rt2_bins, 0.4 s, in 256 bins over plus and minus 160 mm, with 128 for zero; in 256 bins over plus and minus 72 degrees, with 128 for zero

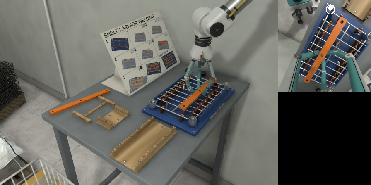R 199 -636 71, 0 0 -100, 74 -68 0, 29, tips 0 -26 204, 18 6 200, -17 6 200. Base. Camera 468 233 640, -3 -84 -55, -100 5 -3

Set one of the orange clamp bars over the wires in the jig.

0 129 128 119 128 128 128 235 128 128 128 128 128 128 128 128 128 128 128 128
